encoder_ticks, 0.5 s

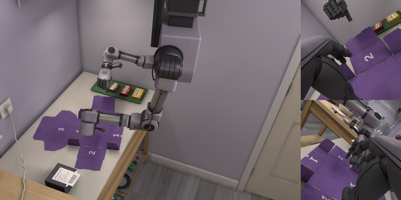R joints -2 17 108 76 -93 -74, 369 -166 173, 1 37 -93, 1 93 37, 28, tips 15 17 108, 24 76 110, 5 44 74, -11 40 66, -27 37 60. L joints 4 -5 89 55 -87 -85, 409 42 100, 4 -41 -91, -8 91 -41, 96, tips 15 12 123, 26 -105 124, 5 -101 126, -15 -98 123, -38 -96 106. Torso joints 679. Base. Camera 112 1337 1380, -1 -77 -64, -100 -5 7
2027,2241,3280,2912,991,1210,28,15,17,108,24,76,110,5,44,74,-11,40,66,-27,37,60,2097,1986,3062,2678,1056,1085,96,15,12,123,26,-105,124,5,-101,126,-15,-98,123,-38,-96,106,679,0,0,2048

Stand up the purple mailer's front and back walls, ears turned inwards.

2027,2241,3279,2912,991,1210,60,15,-2,124,26,100,125,5,69,117,-11,47,103,-27,38,86,2096,1986,3062,2678,1056,1085,96,15,12,123,26,-106,124,5,-106,125,-16,-106,122,-39,-102,103,679,0,0,2048
